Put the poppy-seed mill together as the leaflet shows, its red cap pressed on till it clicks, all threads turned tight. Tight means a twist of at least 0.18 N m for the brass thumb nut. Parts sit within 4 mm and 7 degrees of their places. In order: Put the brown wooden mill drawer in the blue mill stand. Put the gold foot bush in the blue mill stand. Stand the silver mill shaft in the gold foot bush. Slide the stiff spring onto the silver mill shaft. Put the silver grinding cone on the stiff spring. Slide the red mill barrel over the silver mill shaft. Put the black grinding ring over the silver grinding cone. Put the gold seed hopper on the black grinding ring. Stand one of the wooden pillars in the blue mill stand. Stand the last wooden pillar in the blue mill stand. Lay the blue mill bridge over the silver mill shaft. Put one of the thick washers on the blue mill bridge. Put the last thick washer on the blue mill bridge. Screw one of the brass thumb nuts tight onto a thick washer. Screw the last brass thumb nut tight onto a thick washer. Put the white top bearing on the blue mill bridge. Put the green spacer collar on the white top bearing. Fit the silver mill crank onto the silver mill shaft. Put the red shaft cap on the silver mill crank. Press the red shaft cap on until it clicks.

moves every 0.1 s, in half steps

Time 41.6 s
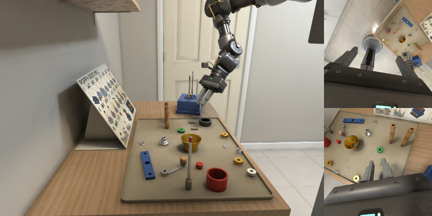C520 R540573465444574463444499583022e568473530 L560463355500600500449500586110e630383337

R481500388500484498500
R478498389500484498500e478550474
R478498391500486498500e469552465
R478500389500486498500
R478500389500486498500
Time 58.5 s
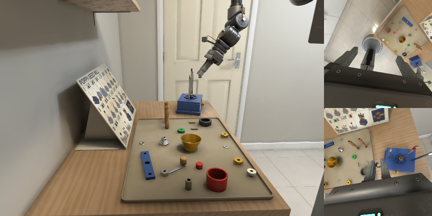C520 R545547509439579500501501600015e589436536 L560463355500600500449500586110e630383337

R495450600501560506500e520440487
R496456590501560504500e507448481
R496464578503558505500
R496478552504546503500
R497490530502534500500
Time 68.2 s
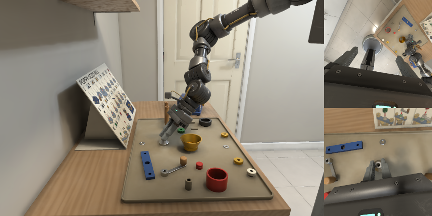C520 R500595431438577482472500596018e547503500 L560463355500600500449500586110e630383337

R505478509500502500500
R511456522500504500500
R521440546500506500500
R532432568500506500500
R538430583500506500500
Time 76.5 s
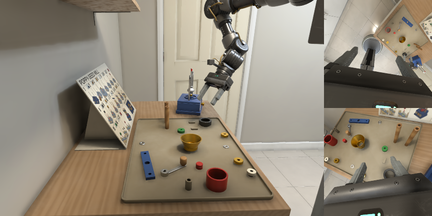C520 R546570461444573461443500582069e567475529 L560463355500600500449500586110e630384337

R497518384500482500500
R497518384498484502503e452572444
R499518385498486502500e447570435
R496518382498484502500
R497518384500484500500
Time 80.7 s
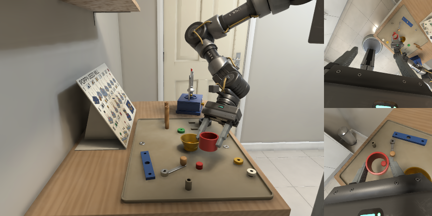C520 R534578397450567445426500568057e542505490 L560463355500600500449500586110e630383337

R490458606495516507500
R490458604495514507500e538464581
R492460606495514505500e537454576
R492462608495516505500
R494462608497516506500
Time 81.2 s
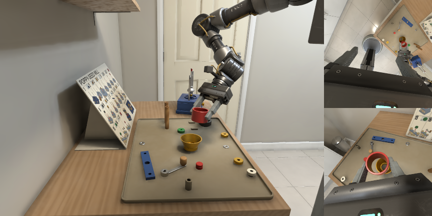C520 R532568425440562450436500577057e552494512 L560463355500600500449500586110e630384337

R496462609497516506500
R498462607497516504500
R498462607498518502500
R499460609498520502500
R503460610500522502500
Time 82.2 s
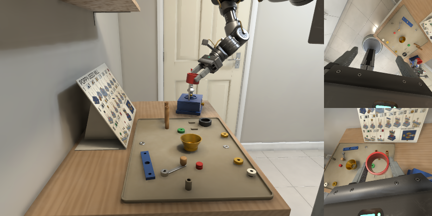C520 R533547483425561475469500595057e577455535 L560463355500600500449500586110e630384337

R520458608501530494500e557416511
R522460609503532492500
R524462609502532490500
R520462608502534490500
R516466606502536490500
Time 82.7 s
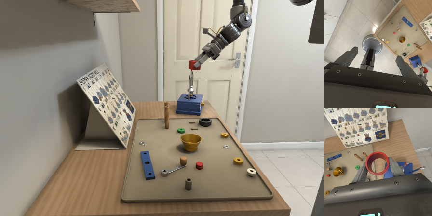C520 R539537512426567498497500600057e590432535 L560463355500600500449500586110e630383337

R510476597501538492500
R501486585499536494500
R496498554499524496500
R494504525500514498500
R495508509500508500500
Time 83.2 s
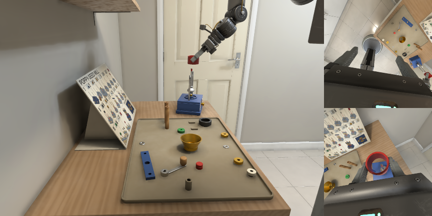C520 R539535530431571516522500597057e589423531 L560463355500600500449500586110e630383337

R497508506500506500500
R497510506500506500500
R497514504
R498536502500502500500
R500558500
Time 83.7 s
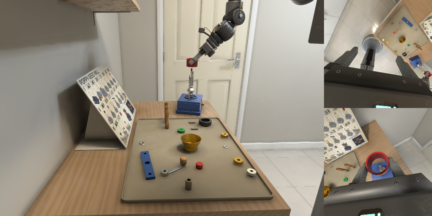C520 R538539531432571519527500596057e587428533 L561463355500600500449500586110e630383337

R500574500
R500582500
R500584500
R502582498
R502582498
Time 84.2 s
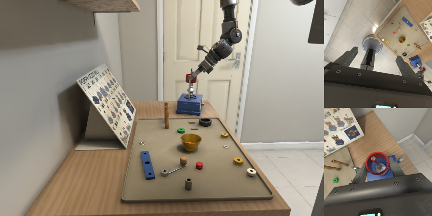C520 R538561531432571518526501596057e578451535 L560463356500600500449500586110e630383337

R502578498
R502566498
R502548498
R502522500
R502506498
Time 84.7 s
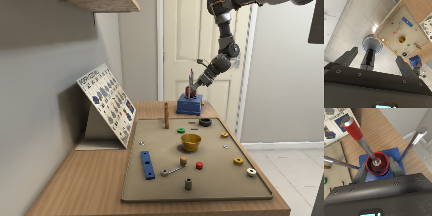C520 R538576531432571519527500596057e571467533 L560463355500600500449500586110e630383337

hold
hold
R502500498
R502504500
R500506500
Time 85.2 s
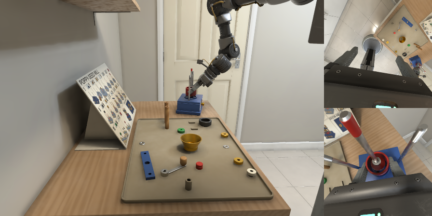C520 R538577531432571519527500596057e571468532 L560463355500600500449500586110e630383337

R500506500
R502508498
R502508498
R500508500
R500510500
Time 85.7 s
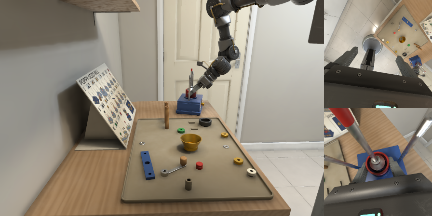C520 R538579531432571519527500596057e570470532 L560463355500600500449500586110e630383337

hold
R502502500
hold
hold
R500498498
hold
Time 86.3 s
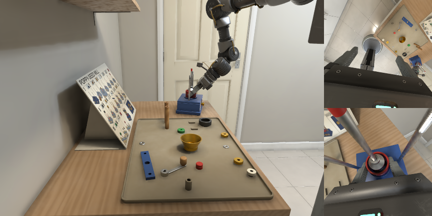C520 R538580531432571519527500596057e570472532 L560463355500600500449500586110e630383337

hold
hold
R502498500502500500510
R502498500502500500509
hold
R500500498
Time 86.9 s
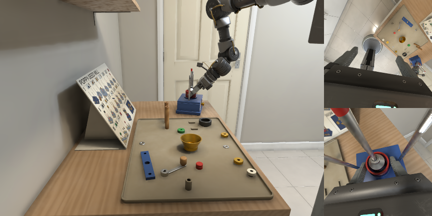C520 R538580531432570519527500596066e570472531 L560463355500600500449500586110e630383337

R509492497
R523474493
R537464483498498498500
R539464470499490496500
R536474447499480496500
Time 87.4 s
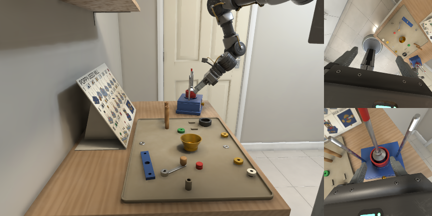C520 R545573527432572516522499597066e571468533 L560463355500600500449500586110e630383337

R529486417499474494500
R522502394497470491503
R518514385498470490500
R518524385500470490500
R520534386499472492500
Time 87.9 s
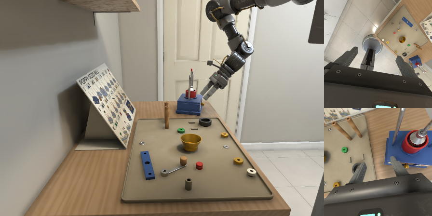C520 R551576499437578498496500600069e570474531 L560463355500600500449500586110e630383337

R520544394499472492503
R520552398501472492500
R515550415501474492500
R509542441501478492500
R503528470501484496500
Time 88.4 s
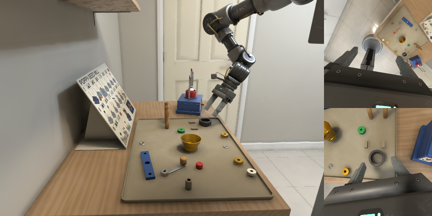C520 R555588478444582485474499597072e566489525 L560463355500600500449500586110e630383337

R502514488500492498500
hold
hold
hold
R488514498
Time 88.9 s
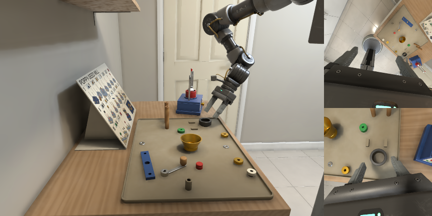C520 R555589477445582484472500596072e566490525 L560463355500600500449500586110e630383337

R474530496
R471538493
R473536494
R483526495
R490514497
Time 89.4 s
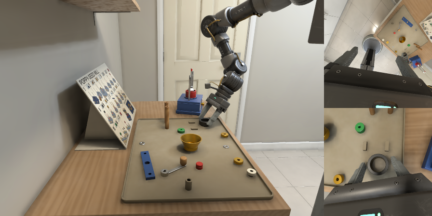C520 R548598476445582484472500596072e564493522 L560463355500600500449500586110e630383337

hold
hold
R500500500
R500500500500500500473
hold
hold
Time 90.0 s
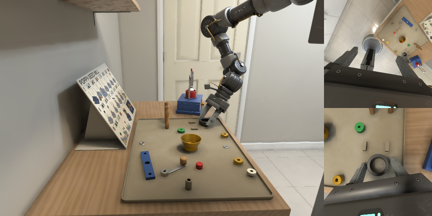C520 R548598476445582484472500596060e563493522 L560463355500600500449500586110e630383337

hold
hold
hold
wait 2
R500470502500502500500
R499438506500506500500
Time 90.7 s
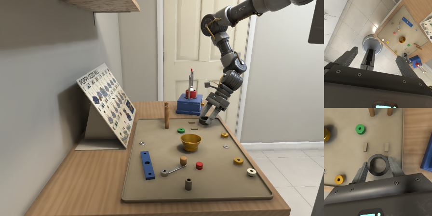C520 R548594476445582485473500596057e564492523 L560463355500600500449500586110e630384337

R497412520500510500500
R495400532500514502500
R493398545499514504500
R492406553497516504500
R490410563498516502500
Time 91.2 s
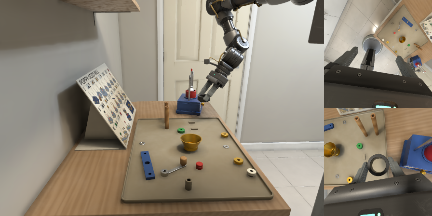C520 R546569487442581492486500599057e570469532 L560463355500600500449500586110e630383337

R490412567500516502500
R489414571500516502500
R489416575500516502500
R488422577500518500500
R487424583502520500500
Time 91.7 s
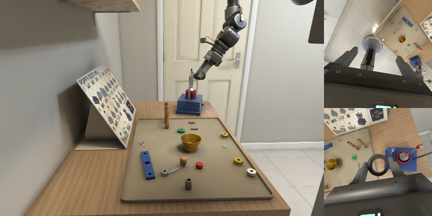C520 R543548507441581501502500600057e582437534 L560463355500600500449500586110e630383337

R489428587502522498500
R489436587500522498500
R485448585500522498500
R484462576500522498500
R488482551500518498500
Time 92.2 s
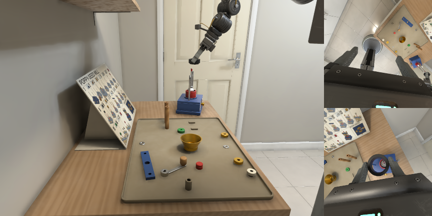C520 R540535528444582512521500598057e587415526 L560463355500600500449500586110e630383337

R492500523500510500500
R495508507500506500500
R497510506500504500500
R497508508500504500500
R497510508500504500500
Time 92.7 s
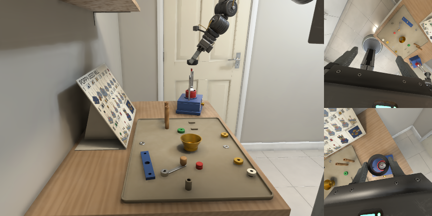C520 R538537531445582515526500597057e585417526 L560463355500600500449500586110e630383337

R497528504
R500550500
R500570500
R500582502
R500588500
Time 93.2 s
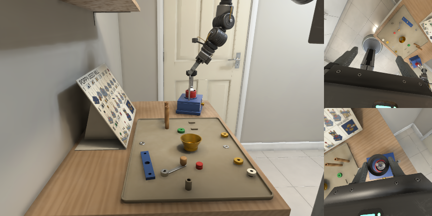C520 R538554531445582515527500596057e580431531 L560463355500600500449500586110e630383337

R502584498
R503568496
R503548496
R502524498
hold
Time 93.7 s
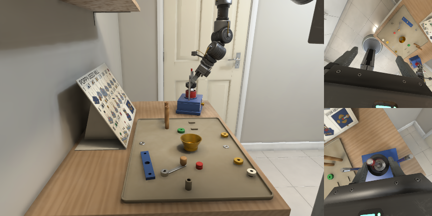C520 R538567531445582515527500596057e575447533 L560463355500600500449500586110e630383337

R502498500
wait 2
R500500500
R500504500
R502506500
R502508500
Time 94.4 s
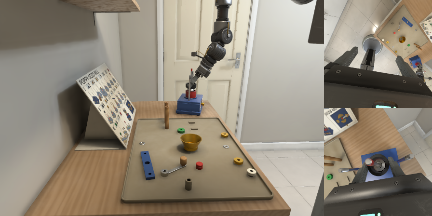C520 R538568531445582515527500596057e575448533 L560463355500600500449500586110e630383337

R502508498
R502508498
R500510498
R500510498
R500510500
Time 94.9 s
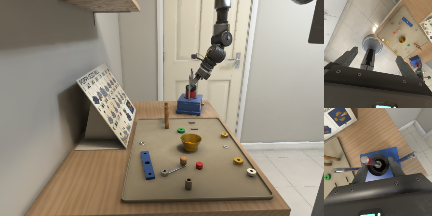C520 R538571531445582515527500596057e574451533 L560463355500600500449500586110e630383337

R502508500
hold
R500500498
hold
hold
R502500500500502500510
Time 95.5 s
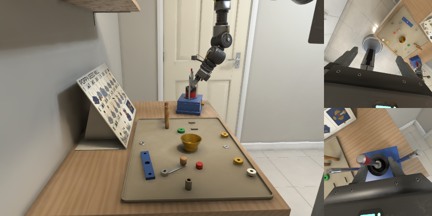C520 R538573531445582515527500596057e573453533 L560463355500600500449500586110e630383337

R502500500500502500508
R500500498500500500500
hold
R502496498
R513480496
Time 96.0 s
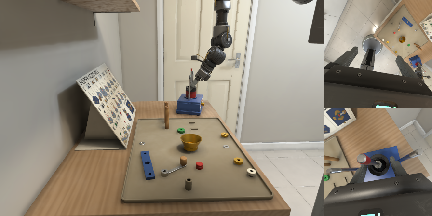C520 R538573531445582515527500596065e573453533 L560463355500600500449500586110e630383337

R525464494
R526462488500492500500
R520472477500484500503
R513486451500476498500
R508496424500468498505
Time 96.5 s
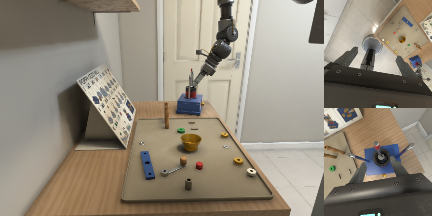C520 R543565525444582510517500598068e575446533 L561463355500600500449500586110e630383337

R503504403498464498500
R501508391498466498505
R499512387500468498500
R497514386500468498505
R495514388500470498500
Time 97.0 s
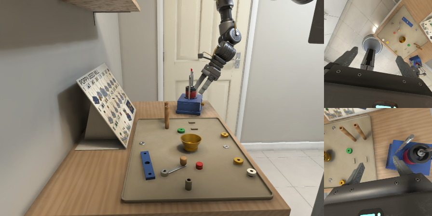C520 R543568498445584493487499599082e573454533 L560463355500600500449500586110e630383337

R493514390498472498505
R488514391498472498500
R484516390500472498505
R482516390500474498500
R482514390500476498500
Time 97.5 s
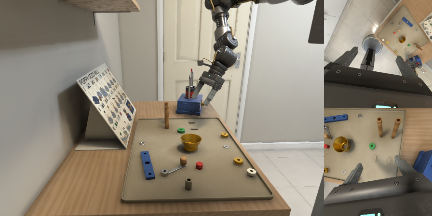C520 R540572469450584480462500593092e568467530 L560463355500600500449500586110e630383337

R480514394501476496500
R478516393501476496500
R476516395500476498500
R476518395502474498500
R475524397502472498500e449560438
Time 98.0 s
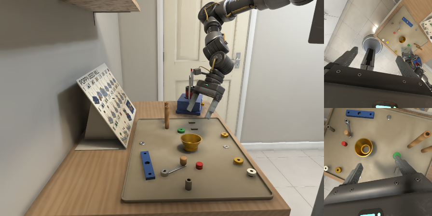C520 R534576441457586471443500582092e558485521 L560463355500600500449500586110e630383337

R474526403503472496500e449552436
R481524428503474496500
R488520460500480498500
R495510483500490500500
hold
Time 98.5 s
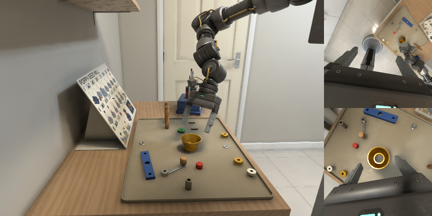C520 R529582425465587464428500569092e550494510 L560463355500600500449500586110e630383337

hold
hold
R493518495
R486534488
R482542483
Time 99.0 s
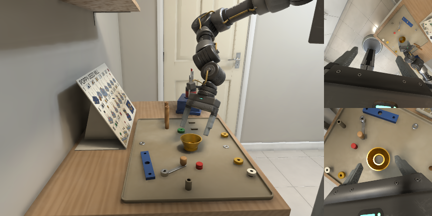C520 R528585424465587464428500569092e550496508 L560463355500600500449500586110e630383337

R484538483
R490528488
R495516493
hold
R500502500
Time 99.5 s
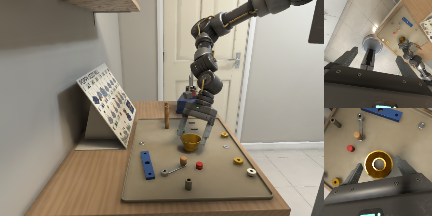C520 R525592421465587464428500569092e549501504 L560463355500600500449500586110e630383337

hold
R498500500500500500473
hold
hold
hold
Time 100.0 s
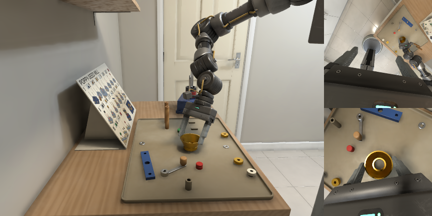C520 R525592421465587464428500569077e549501504 L560463355500600500449500586110e630383337

hold
hold
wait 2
R503480509
R503460521
R503444545
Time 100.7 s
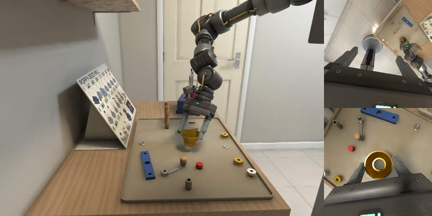C520 R525586424465587464428500569076e550498507 L560463355500600500449500586110e630383337

R506438568
R507438584
R509440588
R506440590
R506440590
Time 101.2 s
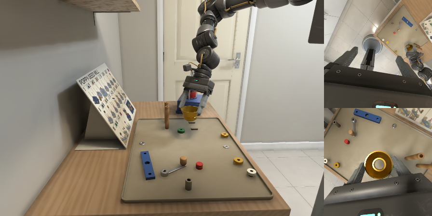C520 R527570447465587464428500569076e559477523 L560463355500600500449500586110e630383337

R506442590
R506444590500502500500
R508442594
R506442594
R506444592e565414522
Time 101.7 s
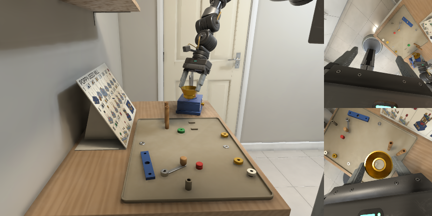C520 R529555471465587464429500570076e574453533 L560463355500600500449500586110e630383337

R508446592500500502500e568426517
R508444592
R508444592
R508446592
R510446593
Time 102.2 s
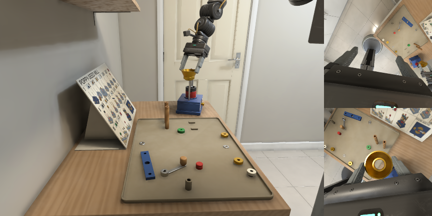C520 R531541495464586464429500570076e591433536 L560463355500600500449500586110e630383337

R512448595500502500500
R514448595
R516450594
R520454592
R523468585500502498500
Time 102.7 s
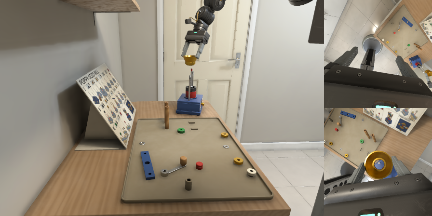C520 R535528520464586464429500571076e604422534 L560463355500600500449500586110e630383337

R523484572
R515498545
R507506521
R503512507
R501512504
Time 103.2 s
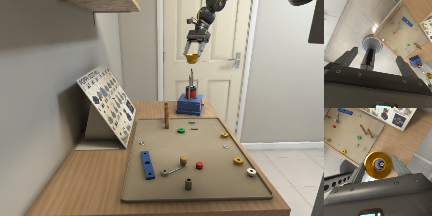C520 R538529529465586464430500571076e606422534 L560463355500600500449500586110e630383337

R501510504502502500500
R503512505
R504520503
R502532502
R500554500e485542516
